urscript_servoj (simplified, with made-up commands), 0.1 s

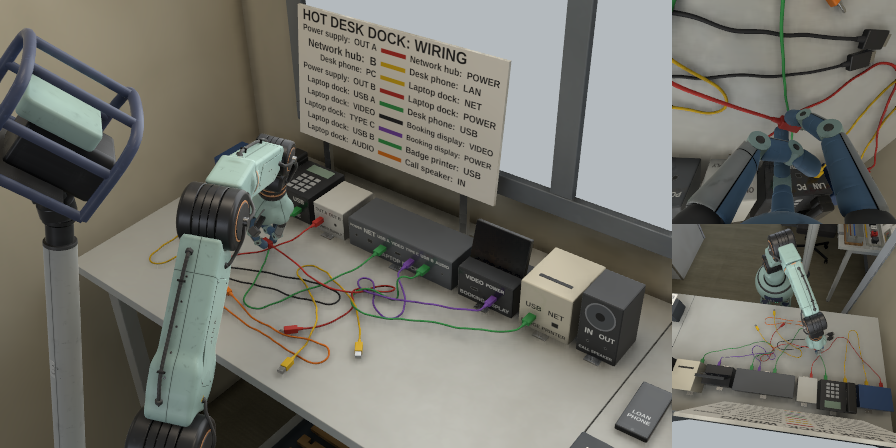R joints -28 21 77 5 61 -56, 512 302 58, 4 23 -97, 15 96 23, 19, tips 0 29 102, 12 3 147, -11 3 148. Torso joints 41. Base. Camera -497 -860 1179, 59 56 -58, 65 -76 -7
servoj([-0.4912, 0.3707, 1.3500, 0.0838, 1.0696, -0.9795])
rq_move(221)
set_thumb([0.000, 0.029, 0.102])
set_index([0.012, 0.003, 0.147])
set_middle([-0.011, 0.003, 0.148])
set_torso([0.041])
set_base([0.000, 0.000, 0.0000])

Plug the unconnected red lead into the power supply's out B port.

servoj([-0.4689, 0.3573, 1.3650, 0.0724, 1.0523, -0.8966])
rq_move(227)
set_thumb([0.000, 0.029, 0.103])
set_index([-0.009, 0.000, 0.137])
set_middle([0.010, 0.000, 0.136])
